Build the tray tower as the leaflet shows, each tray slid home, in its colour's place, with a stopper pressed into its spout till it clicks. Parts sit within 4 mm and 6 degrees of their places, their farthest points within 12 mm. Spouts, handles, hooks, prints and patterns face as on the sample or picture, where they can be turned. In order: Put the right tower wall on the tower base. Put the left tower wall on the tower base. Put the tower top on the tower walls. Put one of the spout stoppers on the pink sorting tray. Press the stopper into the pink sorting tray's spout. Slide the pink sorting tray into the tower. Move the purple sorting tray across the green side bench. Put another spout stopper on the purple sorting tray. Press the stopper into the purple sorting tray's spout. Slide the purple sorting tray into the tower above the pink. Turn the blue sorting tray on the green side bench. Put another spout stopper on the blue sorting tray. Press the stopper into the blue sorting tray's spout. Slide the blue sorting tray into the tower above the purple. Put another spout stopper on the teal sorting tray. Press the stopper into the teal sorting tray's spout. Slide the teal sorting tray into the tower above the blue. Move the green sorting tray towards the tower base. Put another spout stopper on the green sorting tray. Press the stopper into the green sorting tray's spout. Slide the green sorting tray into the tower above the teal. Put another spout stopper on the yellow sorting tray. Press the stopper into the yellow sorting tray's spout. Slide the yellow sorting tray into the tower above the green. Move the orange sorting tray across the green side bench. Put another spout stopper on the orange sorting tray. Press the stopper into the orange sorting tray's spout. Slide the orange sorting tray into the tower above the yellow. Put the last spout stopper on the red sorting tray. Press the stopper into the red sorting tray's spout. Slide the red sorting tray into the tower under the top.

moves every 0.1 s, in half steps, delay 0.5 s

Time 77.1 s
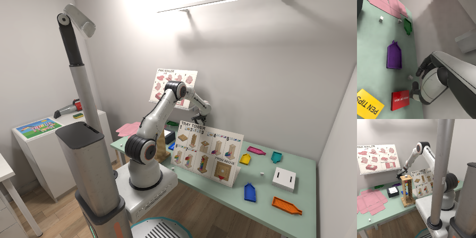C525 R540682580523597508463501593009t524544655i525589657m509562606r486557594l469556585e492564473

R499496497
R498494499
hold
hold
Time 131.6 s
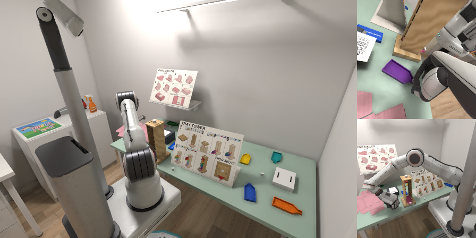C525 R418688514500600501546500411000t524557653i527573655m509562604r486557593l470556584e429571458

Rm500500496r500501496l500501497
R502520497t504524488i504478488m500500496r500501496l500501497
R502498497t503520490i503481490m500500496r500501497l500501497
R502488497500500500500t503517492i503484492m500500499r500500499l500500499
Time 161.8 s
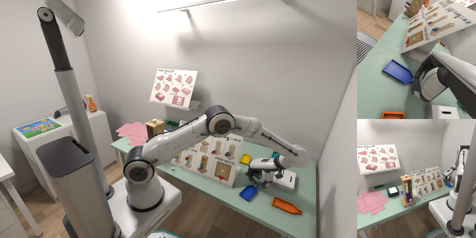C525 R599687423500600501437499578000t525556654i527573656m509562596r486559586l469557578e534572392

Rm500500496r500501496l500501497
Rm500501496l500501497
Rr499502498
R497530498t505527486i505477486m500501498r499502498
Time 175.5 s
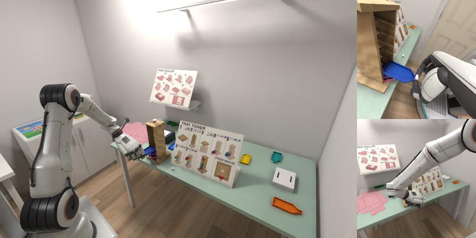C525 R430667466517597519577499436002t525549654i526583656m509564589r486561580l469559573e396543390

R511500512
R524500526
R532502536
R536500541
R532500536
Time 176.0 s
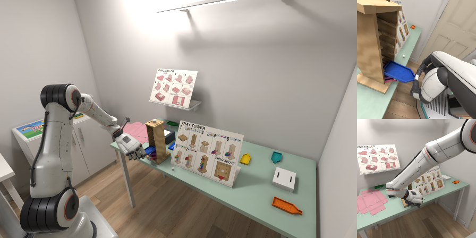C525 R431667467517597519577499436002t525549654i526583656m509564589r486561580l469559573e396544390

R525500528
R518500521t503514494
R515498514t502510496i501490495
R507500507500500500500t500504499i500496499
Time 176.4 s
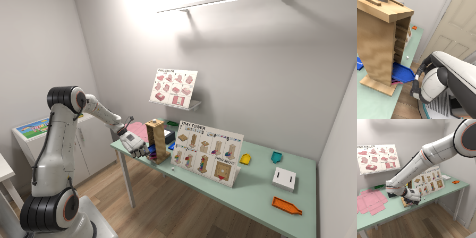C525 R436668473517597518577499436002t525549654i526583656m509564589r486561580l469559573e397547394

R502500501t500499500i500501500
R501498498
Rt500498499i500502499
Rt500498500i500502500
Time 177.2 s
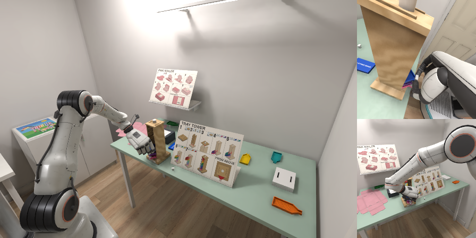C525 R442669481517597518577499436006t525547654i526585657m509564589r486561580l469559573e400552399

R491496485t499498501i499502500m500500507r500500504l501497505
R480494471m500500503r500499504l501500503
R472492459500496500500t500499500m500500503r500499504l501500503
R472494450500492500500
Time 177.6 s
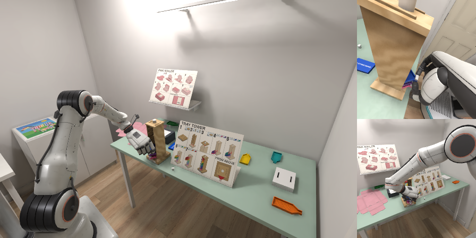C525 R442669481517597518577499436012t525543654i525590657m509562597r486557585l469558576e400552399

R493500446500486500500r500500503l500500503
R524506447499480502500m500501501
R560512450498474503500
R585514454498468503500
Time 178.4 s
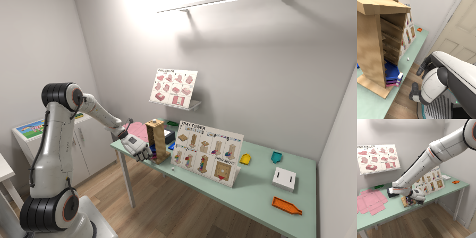C525 R442670465513597521586500449015t524541655i524593657m509562605r486557594l470555584e401541386

R595526477498466499500
R582530485499470497500
R554532496499478497500
R530526505501486498500
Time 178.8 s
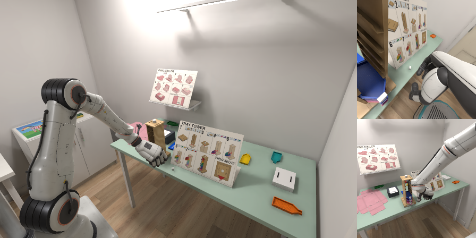C525 R461673458506598521596501472015t524541655i524593657m509562605r486557594l470556584e407537380

R512514507502492497500
hold
hold
R501496498
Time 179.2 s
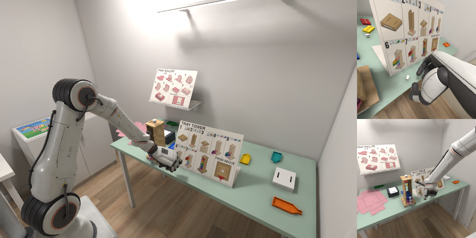C525 R480681454499598520600501499015t524541655i524593657m509562605r486557594l470556584e419538378

hold
hold
R501508510
R499520521t500502500i500498500
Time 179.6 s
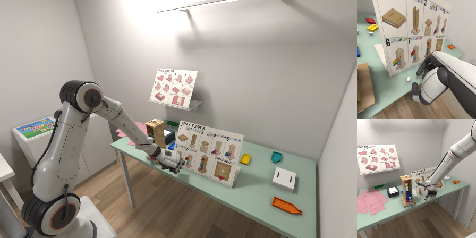C525 R482683455499598521600500502015t524541655i524593657m509562605r486557594l470556584e421540379

R500524523t500502499i500497499m500500499r500501499
R500522519t500501500i500498500m499500500
R500518512t500501499i500498499m500500499r500500499
R499514509t500501500i500498500m500500501r500500501
R500508504t500504500i501495500
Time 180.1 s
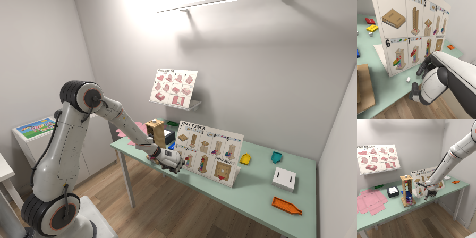C525 R482684456500598521600500502015t524541655i524593657m509562605r486557594l470556584e421540380

hold
Rt500503500i501495500
R499498497t500503500i500495500
Ri500495500
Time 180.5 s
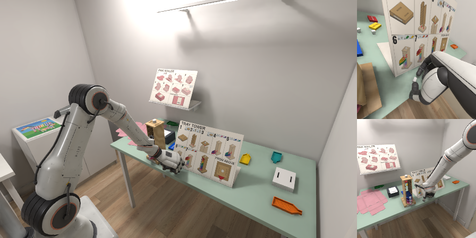C525 R482689460499598521600500502012t524543654i524591657m508562605r486557593l470556584e423544386

Rt500498500i500499500
R499496497t500501499i500498498m500500499r500500499
R500480496t501504498i501496497m500500496r500500496l501501496
R503458492t501506497i501494497m500499495
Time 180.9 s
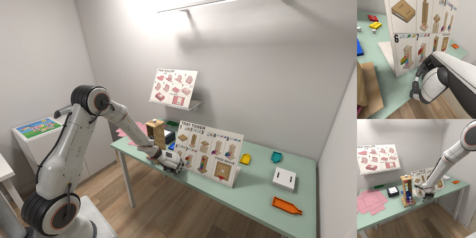C525 R482690461500598521600500502005t524547655i526585657m509561605r486557594l470556584e423545387

R509434482500504500500m500500495r500500496l501501496
R516420470498508499500t501506498i501494498m500500495r500500496l501501497
R524408465497508501500m500500496r500500496l501501497
R527404465499510502500m500500496r500501496l500501497
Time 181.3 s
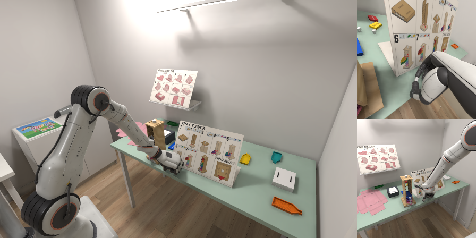C525 R482690461500598521600500502005t524546655i526584657m509561605r486557594l470556584e423545387

R528398470499512502500m500500496r500501496l500500497
R528396475500512500500t500506498m500500496r499501496l500501497
R529394480500514500500m500501496r499501496l500501497
R529394483497514501500
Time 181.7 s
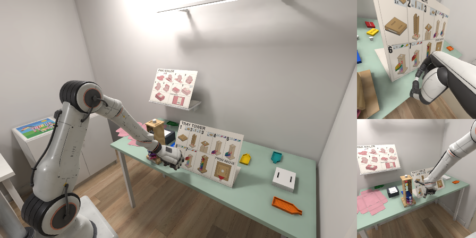C525 R485675457501598521600499498002t525548654i526582656m509561598r486557588l470557579e419536375

R531398489497514501500m500502498r500502498l500501498
R533396492500516500500
R535396496500516500500
R536400499497516501500t501506498m500501499r499502499
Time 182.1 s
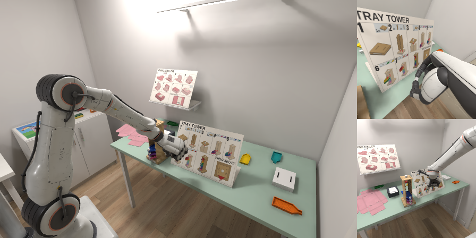C525 R490656452502598521600500491002t525548654i526582656m509561593r486558583l470558575e415531364

R542410505497516501500
R546422510500514500500
R543448510500510500500
R536474511500508500500
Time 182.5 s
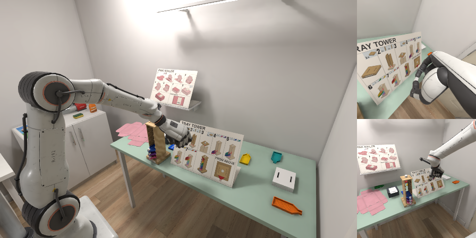C525 R498630449505598521598500478003t524548654i526582656m509564590r486560580l469560572e412528356

R522492507
hold
hold
hold
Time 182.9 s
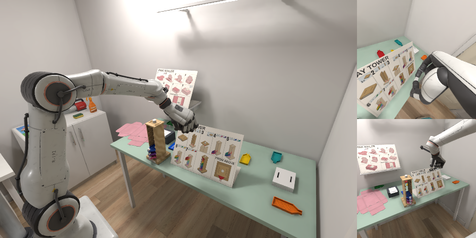C525 R506613450506598519595500469004t524548654i526582656m509564589r485561580l469560572e414529358

R499498497501500498500 B501500500
B504497500
B509493500
B515488500
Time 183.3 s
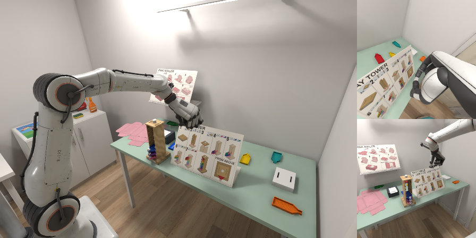C525 R511610452506598519594501465004t524548654i526582656m509564589r485561580l469560572e417531362

B521483500
B527478500
B533473500
B538469500
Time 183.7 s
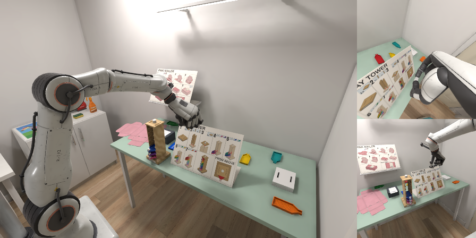C525 R512610452507598519594500465004t524548654i526582656m509564589r485561580l469560572e418531362

B541466500
B546463500
B549460500
B552458500
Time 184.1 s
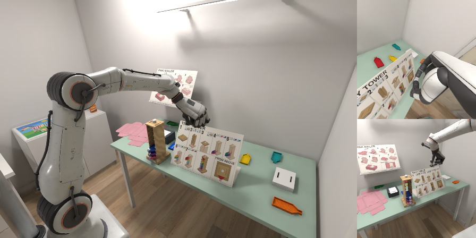C525 R522610454507598519594500465004t524548654i526582656m509564589r485561580l469560572e428531364

B552457500
B554456500
B555456500
B555456500
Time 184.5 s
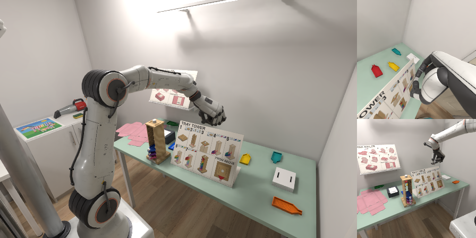C525 R545610458507598519594500465004t524548654i526582656m509564589r485561580l469560572e451531368

B553457500
B550459500
B548461500
B545464500
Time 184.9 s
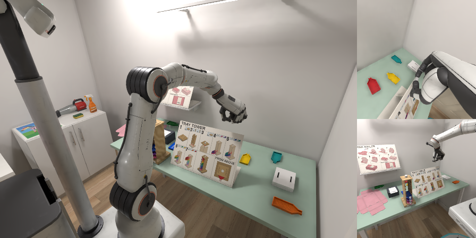C525 R579610464507598519594500465004t524548654i526582656m509564589r485561580l469560572e488531374

B541467500
Rt502507497 B537470500
B532474500
B526478500
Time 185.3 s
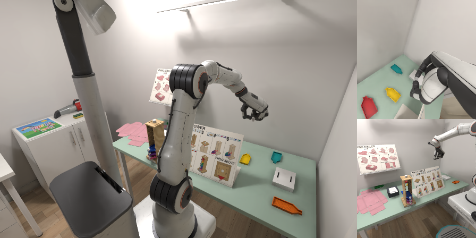C525 R608610469507598519594500465004t524548654i526582656m509564589r485561580l469560572e517530379

B520483500
B514489501
B509494500
hold
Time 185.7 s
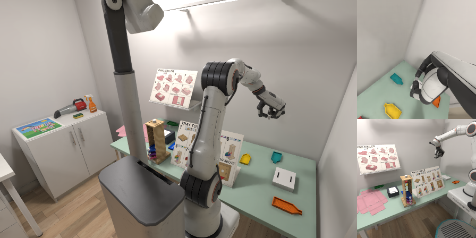C525 R630610473507598519594500465004t525548654i526582656m509564589r485561580l469560572e538530383

hold
hold
hold
hold
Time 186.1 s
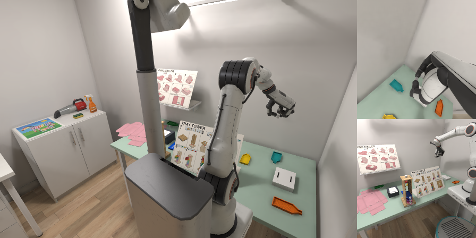C525 R640610474507598520594500465004t525548654i526582656m509564589r485561580l469560572e546530384

R503518499500502500500
R507538500500504500500
R512566503500506500500
R517582506500508500500
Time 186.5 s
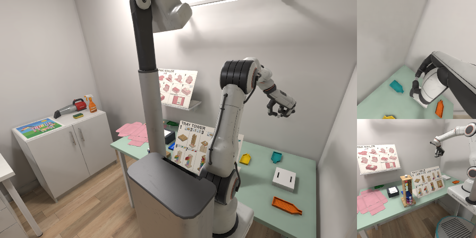C525 R641610475507598519594500465004t525548654i526582656m509564589r485561580l469560572e547531384

R521592508500510500500
R522594507501510498500
R524598508501510498500
R522598509503510499500
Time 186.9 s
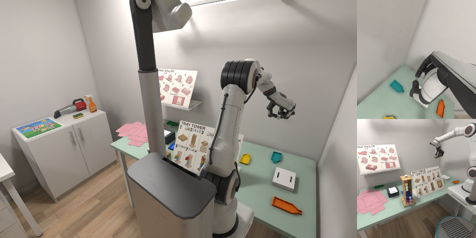C525 R642614475507598519593500464004t525548654i526582656m509564589r485561580l469560572e548531386

R522596509501510498500
R519596507501510498500
R517598503501510498500
R515598498501510498500
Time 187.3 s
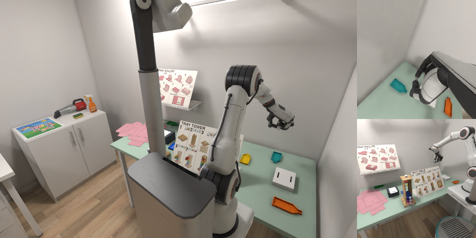C525 R646634477508598518591500457004t525548654i526582656m509564589r485561580l469560572e554536395

R507590493501510498500
R498580485501508498500
R493560481503506499500
R492536483502504501500
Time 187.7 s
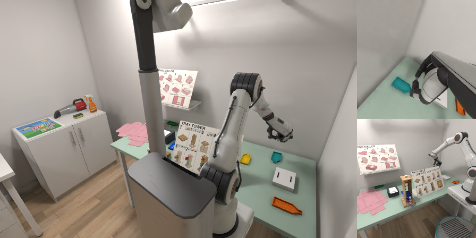C525 R652659480510598518586500450004t525548654i526582656m509564589r485561580l469560572e564548408

R493516489500502500500
hold
hold
hold
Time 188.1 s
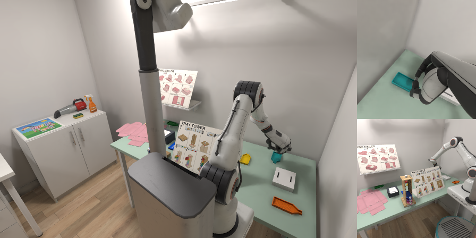C525 R653679478511598517583500444004t525548654i526582656m509564589r485561580l469560572e568555413

hold
hold
R499498497
hold
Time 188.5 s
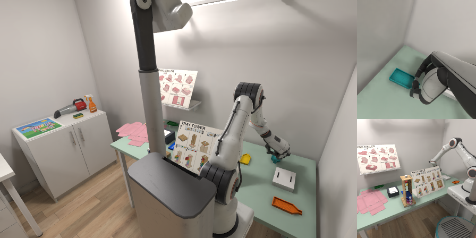C525 R652683476512598518582500443004t525548654i526582656m509564589r485561580l469560572e568556414

hold
R497514493500504500500
R493530489500506500500
R491530485500504500500
R490516482500502500500
R488506481500502500500
R487502483
R491504487
